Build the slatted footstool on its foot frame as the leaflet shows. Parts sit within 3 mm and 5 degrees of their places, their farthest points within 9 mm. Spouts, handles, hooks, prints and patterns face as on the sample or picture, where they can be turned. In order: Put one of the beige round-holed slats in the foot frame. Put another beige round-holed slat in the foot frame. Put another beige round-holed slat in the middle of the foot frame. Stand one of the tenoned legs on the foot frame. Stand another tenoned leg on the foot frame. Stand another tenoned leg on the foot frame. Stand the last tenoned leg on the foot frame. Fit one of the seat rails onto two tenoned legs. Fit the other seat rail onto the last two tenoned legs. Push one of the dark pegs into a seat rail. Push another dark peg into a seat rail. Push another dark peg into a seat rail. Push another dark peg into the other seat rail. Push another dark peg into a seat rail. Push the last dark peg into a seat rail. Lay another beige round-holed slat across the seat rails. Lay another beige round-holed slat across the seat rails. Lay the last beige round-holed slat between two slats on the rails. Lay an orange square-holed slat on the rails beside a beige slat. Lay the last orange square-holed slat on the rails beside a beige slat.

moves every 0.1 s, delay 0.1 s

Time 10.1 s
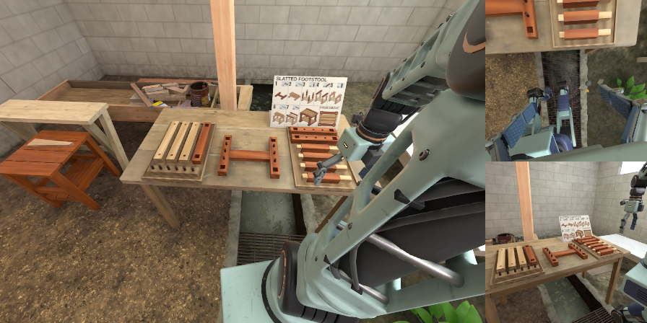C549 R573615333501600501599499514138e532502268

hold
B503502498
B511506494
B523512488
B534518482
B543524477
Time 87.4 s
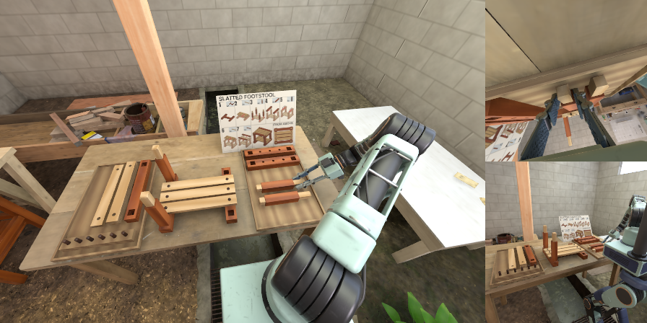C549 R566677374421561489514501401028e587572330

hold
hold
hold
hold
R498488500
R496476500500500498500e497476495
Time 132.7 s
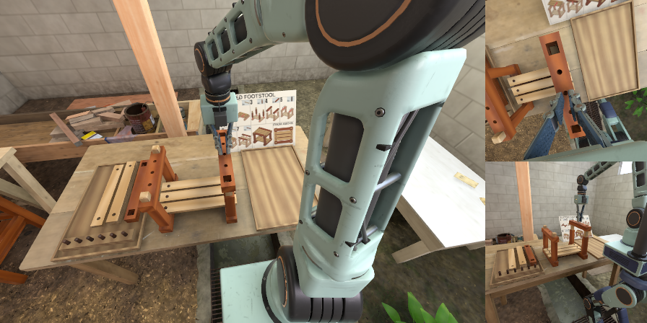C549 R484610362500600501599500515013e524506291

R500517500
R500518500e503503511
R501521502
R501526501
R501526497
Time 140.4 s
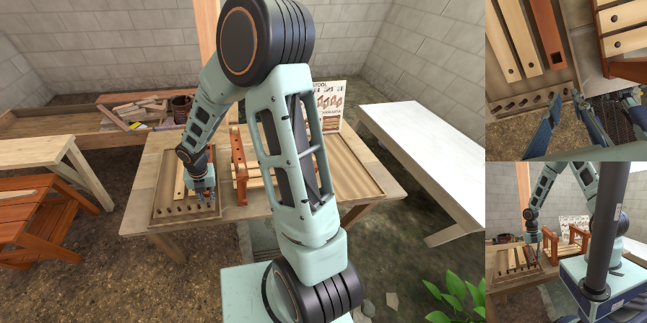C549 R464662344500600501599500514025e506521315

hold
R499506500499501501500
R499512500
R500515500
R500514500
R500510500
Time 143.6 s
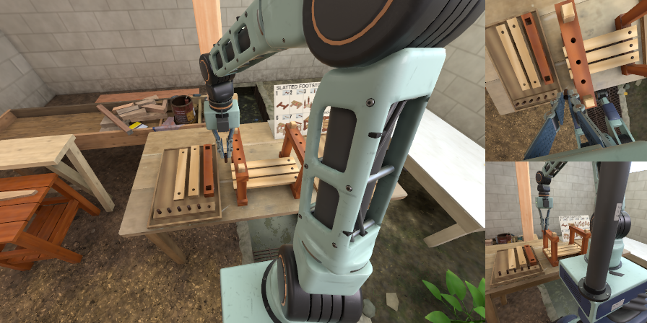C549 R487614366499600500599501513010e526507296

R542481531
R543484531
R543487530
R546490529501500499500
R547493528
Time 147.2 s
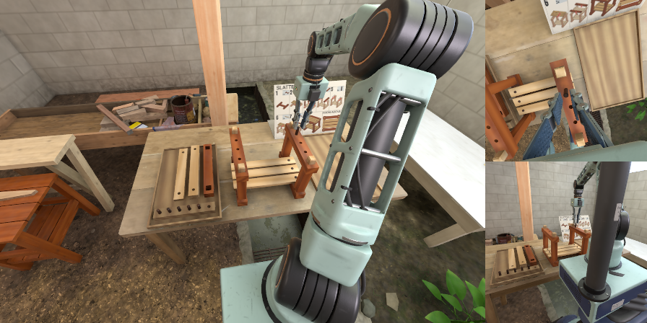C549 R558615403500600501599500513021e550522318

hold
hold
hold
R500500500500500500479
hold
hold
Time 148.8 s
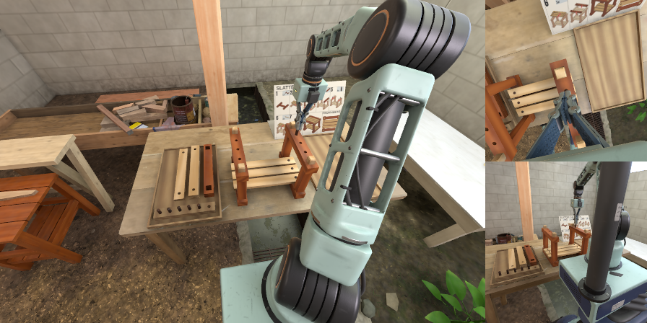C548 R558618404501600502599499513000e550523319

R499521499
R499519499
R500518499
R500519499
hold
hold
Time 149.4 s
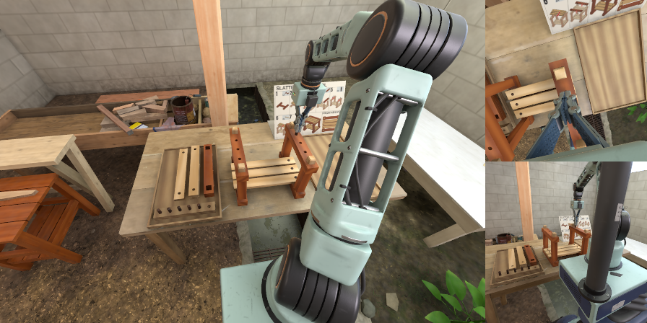C548 R558620404501600503599499513000e550523320

R500511499
R500502500
R496494499
R489486498
R474483493
R459486489500500500526
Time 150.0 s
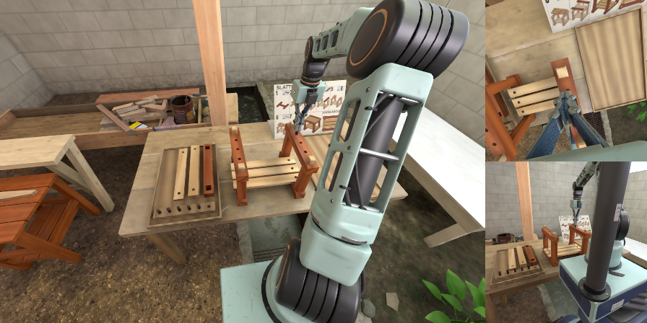C549 R556617403500600501599499513000e549522318

R450491484
R449494482e484487486
R450497480
R449500477
R450502476
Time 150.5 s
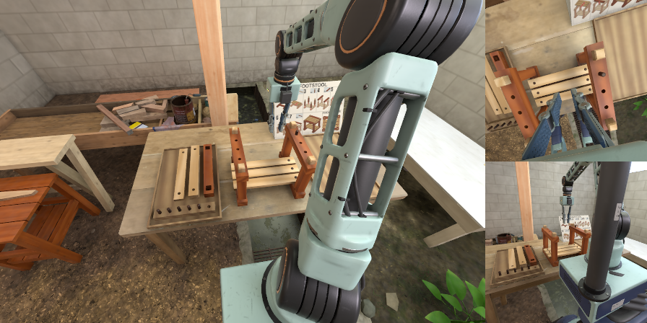C549 R530613394501600501599499513026e539515311

R451504475
R451506474
R453507473
R454509472
R454511470
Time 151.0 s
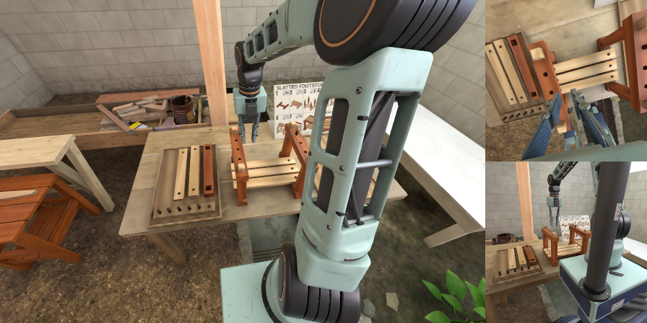C549 R503615380501600501599499513026e530511304

R455514469
R458516470
R459519470
R459522468
R462525469
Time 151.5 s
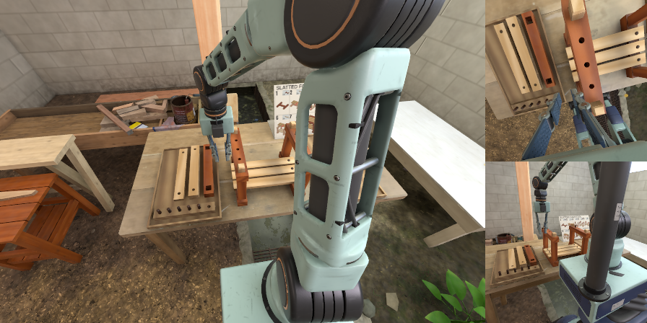C549 R478623364500600501599499513026e522510301

R465528470
R467534471e484509514
R471538473
R477543477
R482546482
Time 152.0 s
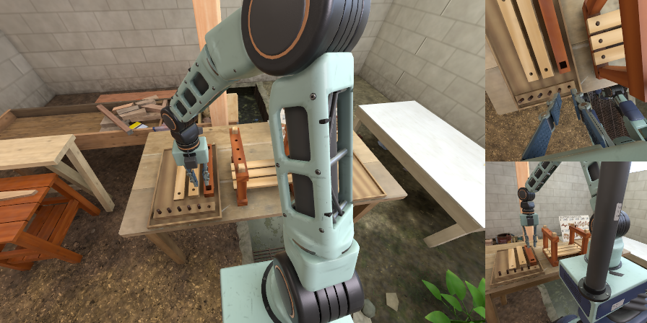C549 R459640348500600501599500513026e512514307

R489542489
R495533495
R499522498
R500514499
R500507500
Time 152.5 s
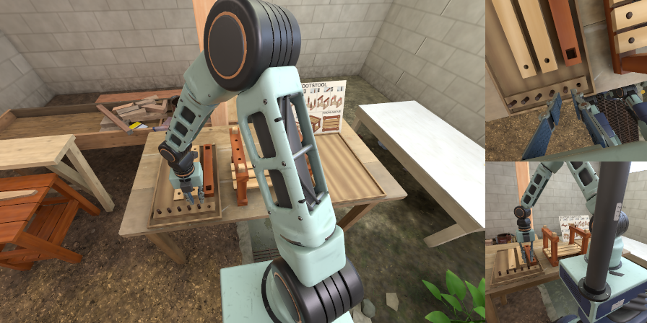C549 R454660342500600500599500513026e502522315

hold
hold
hold
hold
R500506500
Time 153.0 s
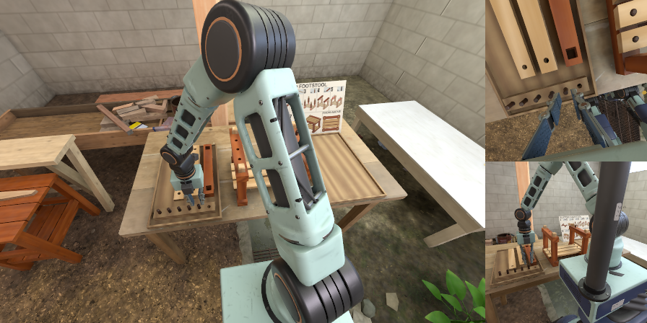C549 R454662342500600500599500513026e501523316

R500512500500501501500
R500515500
R500514500500500500500
R500511500
R500505501
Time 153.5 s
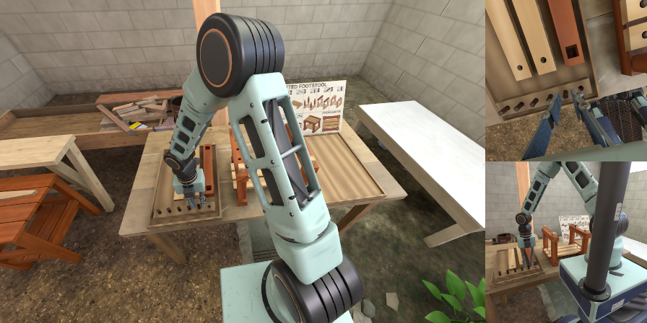C549 R454669342499600500599501513026e498526318

R500501500
hold
R500500500500500500474
hold
R500500500
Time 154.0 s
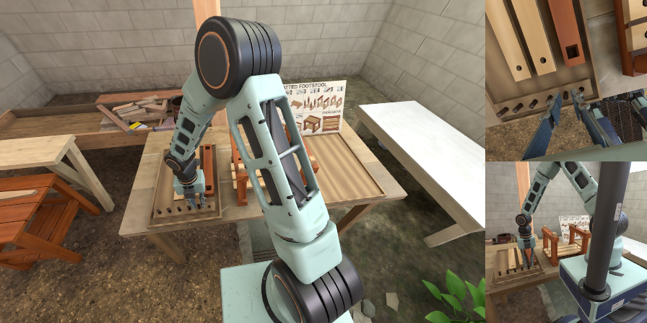C549 R454669342499600500599501513021e497527319

hold
hold
hold
hold
hold
R500489500
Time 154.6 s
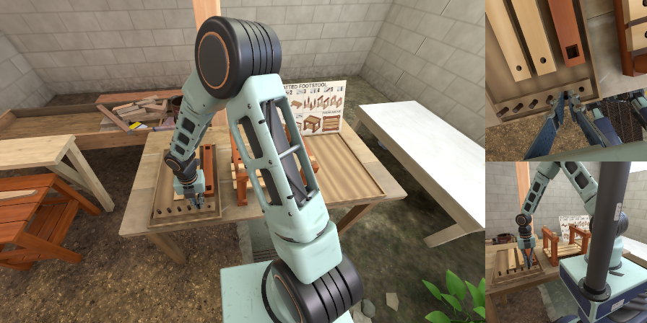C549 R454669342499600500599501513010e497527319

R500477500
R501466501
R503459502
R507453506
R511451510
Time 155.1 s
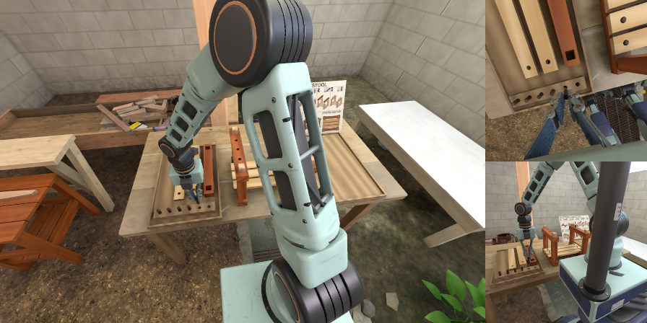C549 R455653343499600501599501513010e504519312

R516450514e528483481
R521454518e525486482
R526458522
R530462523
R535468525
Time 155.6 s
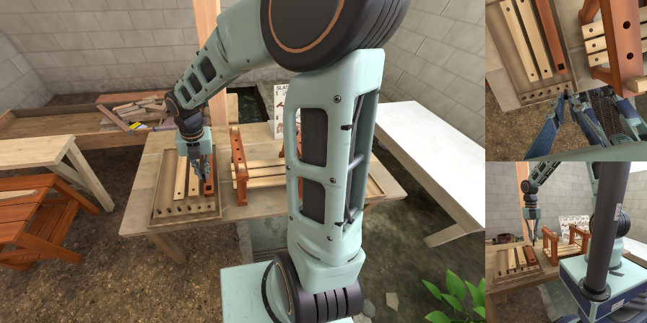C549 R466628352499600501599501513010e518510301

R538471527
R541475527
R543479526
R545483526
R546486526
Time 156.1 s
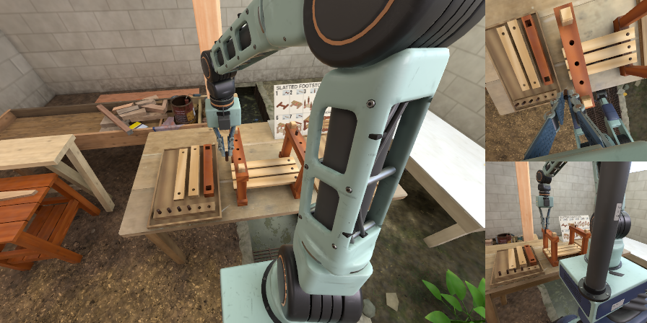C549 R488613366499600501599501513010e525507295

R547489524
R549491523
R549494522
R549496521
R552498520
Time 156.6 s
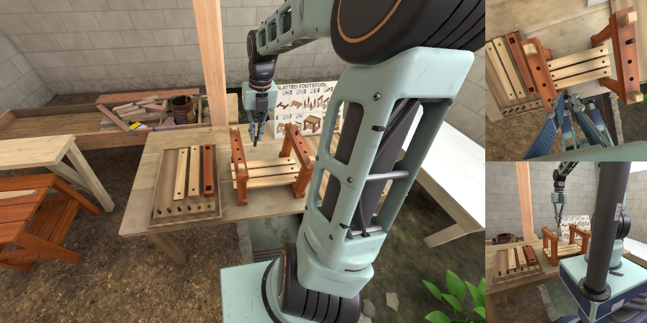C549 R515608379499600500599500513010e532508297

R552500518
R551501516e519507510
R552503515
R553505513
R550507510
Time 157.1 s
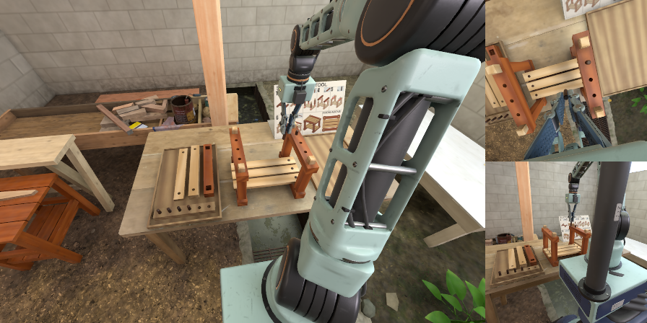C549 R543609388500600500599500513010e541511303

R541509507
R530509504
R516510501
R505510500
R500506500
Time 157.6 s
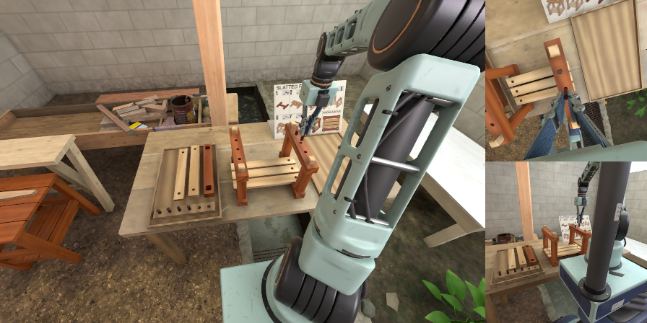C549 R560614390500600501599500513010e548515307

R499502500
hold
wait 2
R499503500500499499500
R499506501
R500510501
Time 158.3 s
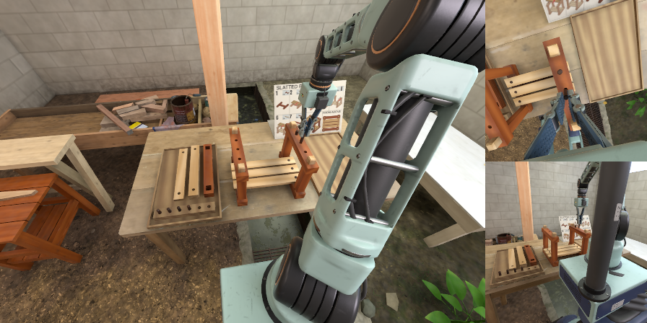C549 R560615390501600501599499513010e548515308

R500512500
R500509499
hold
hold
R500503500499500500510
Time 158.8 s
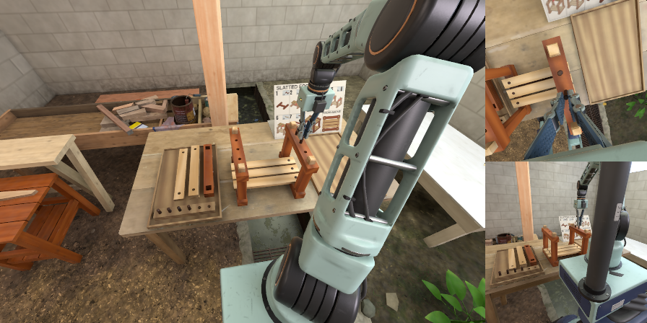C549 R560618391501600501599499514010e548516309

R500500500
hold
R500497499
R500491500
R500485500
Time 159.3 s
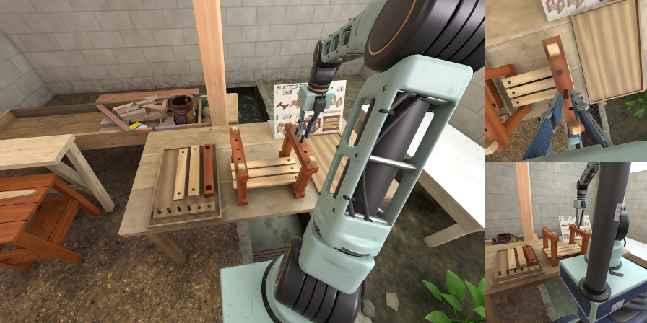C549 R560617390501600500599499514021e548516309

R500486500
R500494500
hold
hold
R500500500500500500479
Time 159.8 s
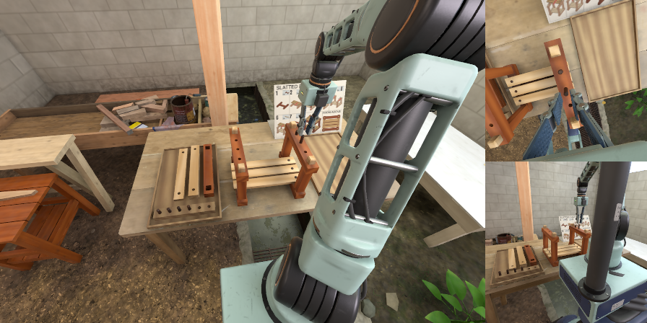C549 R560613390501600501599499514021e547515307

hold
hold
hold
R500501500
R500506500
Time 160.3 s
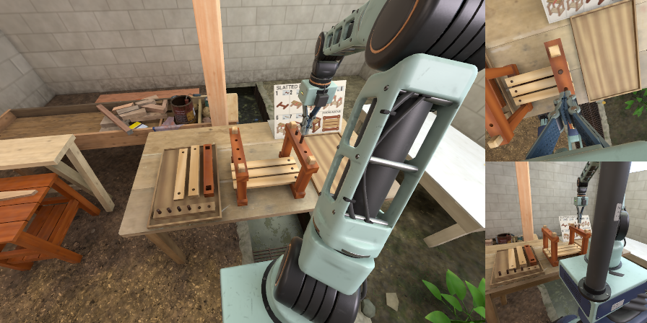C549 R560613390501600501599499514000e547515308

R500512500
R500515499
R500515499
R500520499
R500522499
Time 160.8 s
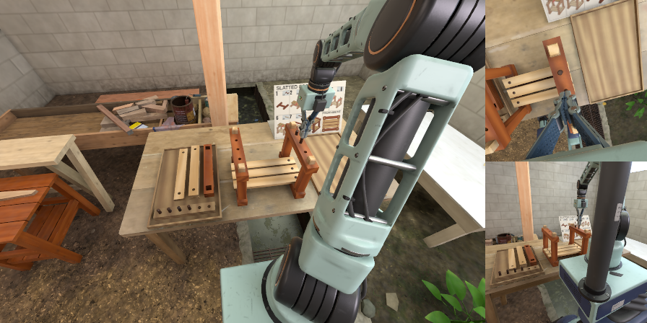C548 R560618391501600501599498514000e548516309

R499520498
R499518498
R499517498
hold
hold
R500509499
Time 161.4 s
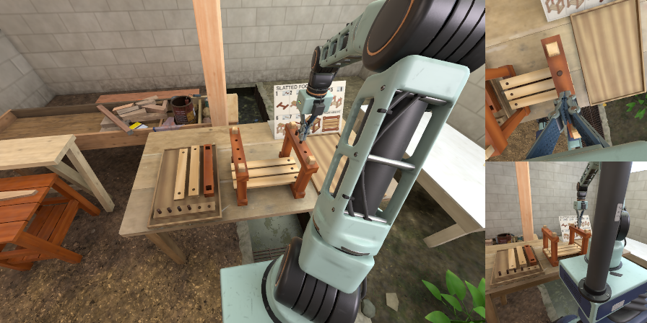C548 R560620391502600502599498514000e548516310

R500502500
R497495499
R492487496
R479479491
R467476486500500500526
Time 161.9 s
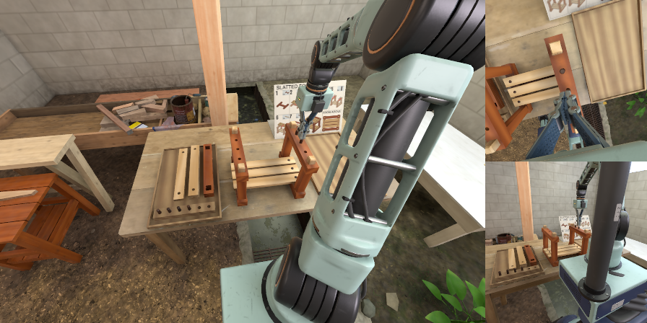C549 R557616389501600501599499514000e547515308

R458477482
R455481480
R454487479
R451491479
R452495479
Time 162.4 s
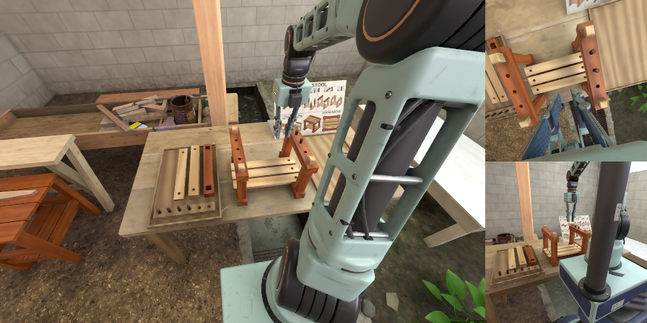C549 R533606379501600501599498514026e537508296

R452500479
R451504479
R452507479500500501500
R452511479
R453514480
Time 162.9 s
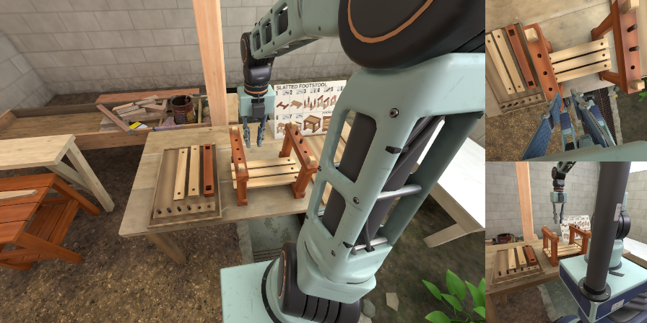C549 R507608367501600501599499514026e530505289

R454518481
R456521481e495503510
R456524481
R458526482
R458528482
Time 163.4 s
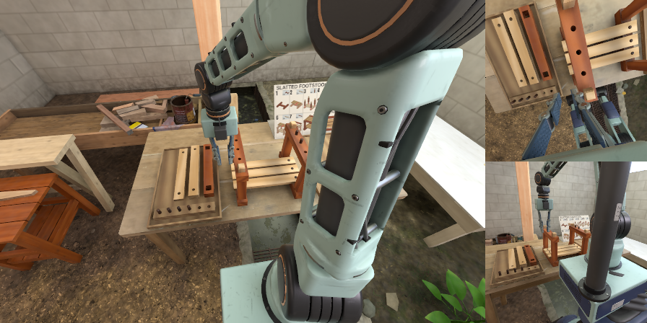C549 R481619357501600501599499514026e525506292

R460530483
R462533484
R463535484
R465536485
R466538485500501501500
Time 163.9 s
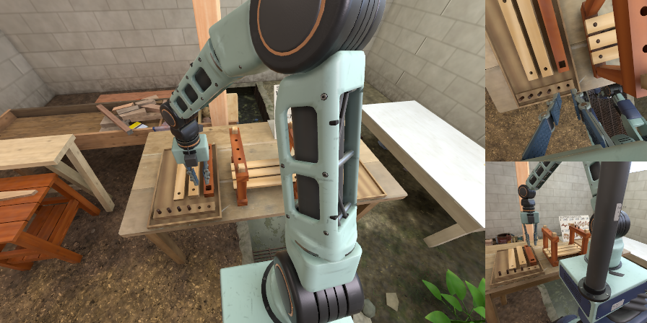C549 R460637348501600501599499514026e515512304

R468540486
R472540488500500501500
R479534491
R487526494
R493518497
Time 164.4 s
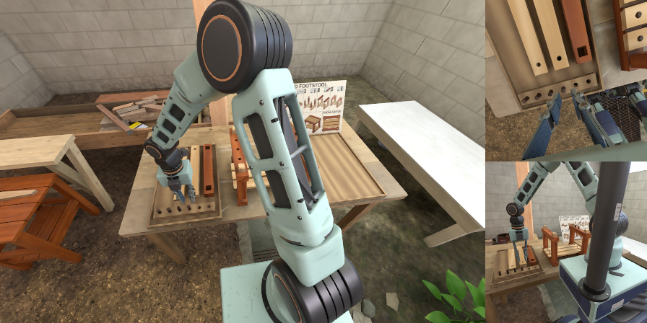C549 R445657341500600500599500513026e500523315

R498512499
R500506500
hold
R501500500
hold
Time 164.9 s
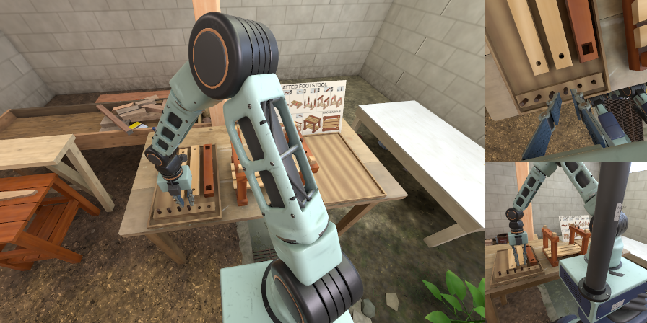C549 R444662341499600500599501513026e496526317

R500500500
hold
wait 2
R500506500
R499512501
R499516501
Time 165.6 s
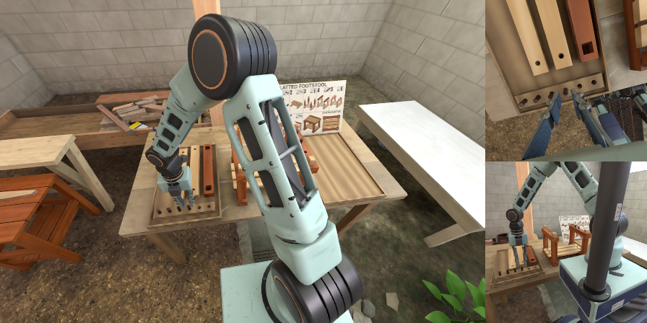C549 R444664341499600500599501513026e496526317

R499515500
R500510500
R500505500
hold
hold
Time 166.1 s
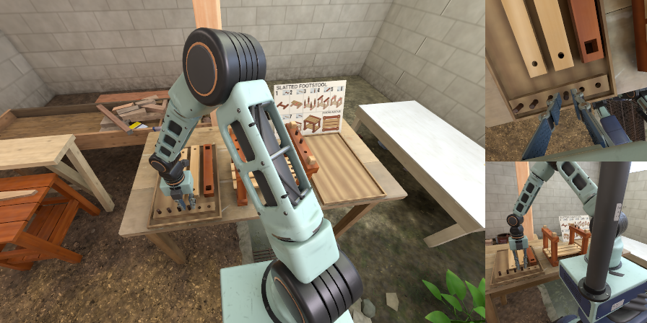C549 R443669341499600500599501513026e493530319

R500500500500500500474
hold
hold
hold
hold
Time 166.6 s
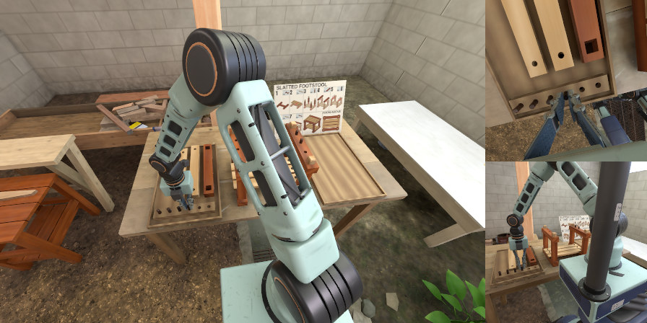C549 R443669341499600500599501513011e493530319

hold
hold
hold
R500488500
R500476500
R502465501e519483490
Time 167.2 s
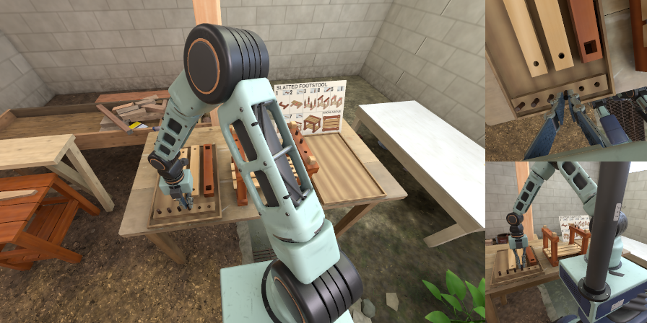C549 R443666341499600500599501513010e494529318

R506458504e524480488
R513453509
R518452512
R525455516
R531457519
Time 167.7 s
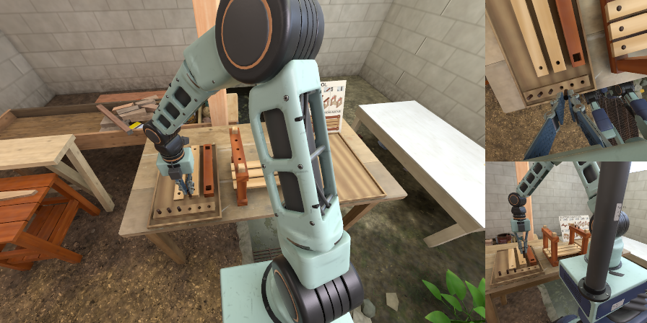C549 R450642345499600501599501513010e507517310

R536463520
R539466521
R542469521
R544473521
R546476521
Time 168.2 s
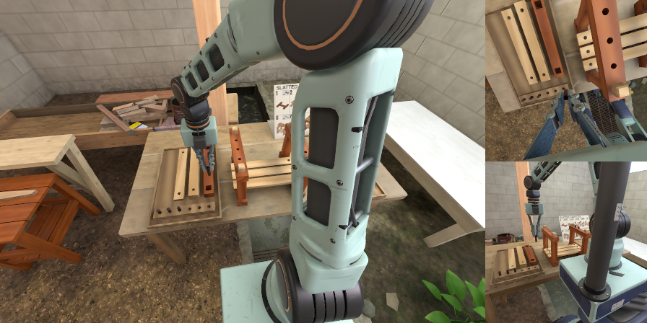C549 R471622356499600501599501513010e520509299

R547478520
R549480519
R551482518
R551485517
R550487516
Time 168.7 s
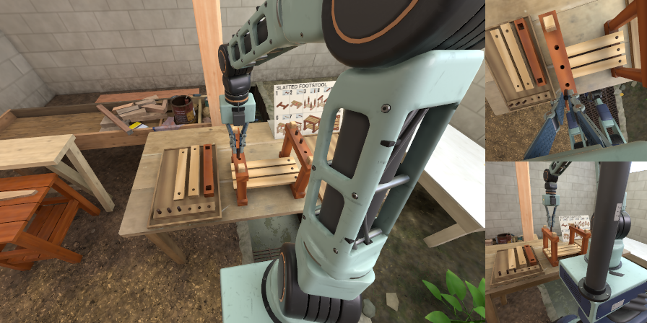C549 R498611366499600500599501513010e528506292

R553489515
R554491514
R554492513
R554494511e515502503
R554497509
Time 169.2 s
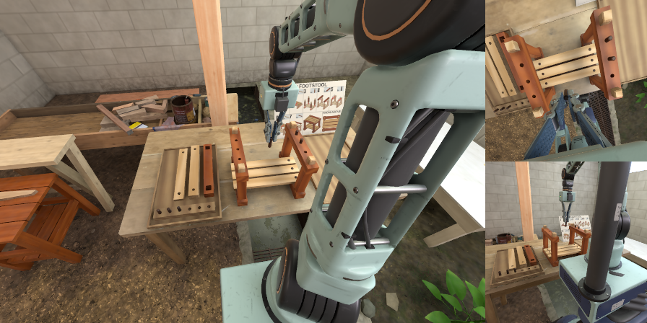C549 R527606374500600500599500513010e534506291

R557500508
R556505506
R552509505
R540515502
R527518501
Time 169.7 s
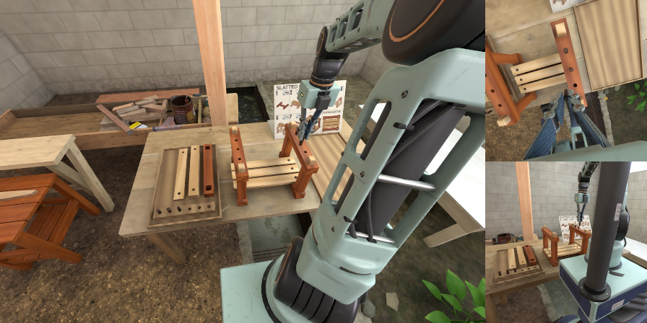C549 R557608377500600500599500513010e542508295

R513517499
R503512500
R499507500
hold
hold
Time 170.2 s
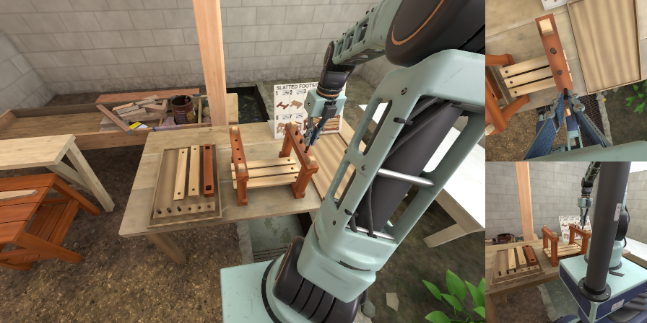C549 R562615377501600500599499513010e546510298

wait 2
R499503500
R499507500
R499511500
R500512500
R500508500
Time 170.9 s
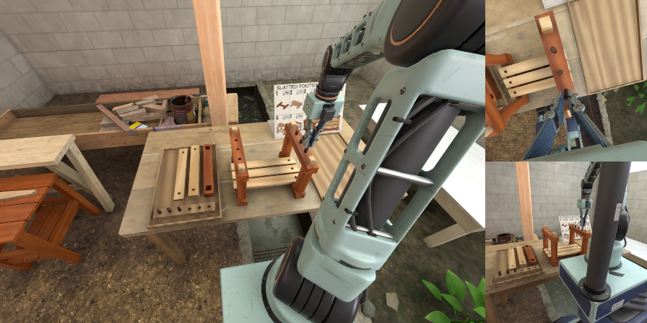C549 R562617377501600500599499513010e546510299

hold
hold
R500502499500499500510
R500500499500499500509
R500499500
R500497500
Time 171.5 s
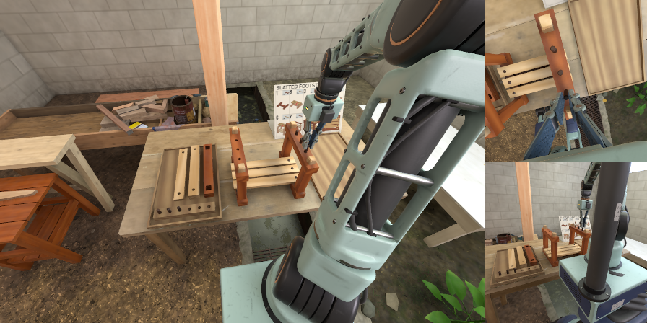C549 R561618377501600501599499514016e546510299

R500491500
R500484500
R500487500
R500494500
hold
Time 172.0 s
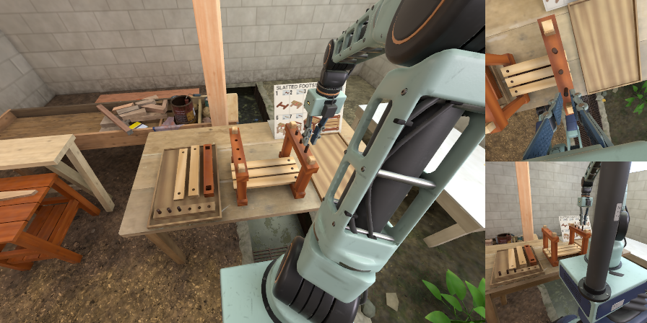C549 R562613377501600501599499514020e545509297

hold
R500500500500500500480
hold
hold
hold
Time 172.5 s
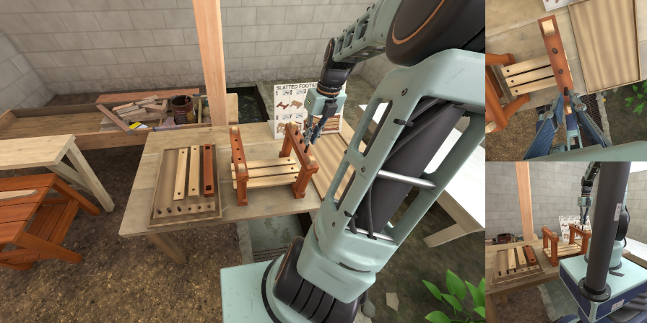C549 R562613377501600501599499514010e545509297

R500501500
R500507500
R500513500
R500515500
R500514500
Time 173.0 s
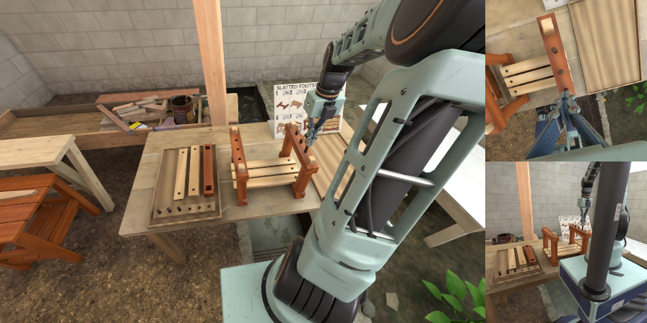C549 R562616377501600501599499514000e545510298

R500518499
R500520499
R500518498
R499516498
hold
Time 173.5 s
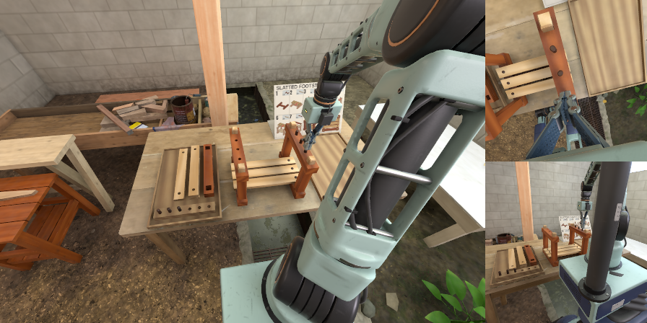C549 R562620378501600502599499514000e546511300

hold
R500508499
R500501500
R497492500
R491483500
